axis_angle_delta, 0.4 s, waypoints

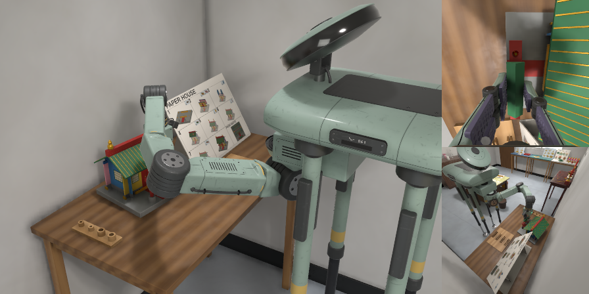R 666 51 139, 0 0 -100, 100 -9 0, 23. Base. Camera -272 1043 893, 51 -73 -45, -82 -57 -1

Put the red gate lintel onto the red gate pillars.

position: 0.0 0.0 -0.1; rotation: -0.74 0.67 0.05 0.5; gripper: 3.4
base: 0.0 0.0 0.0
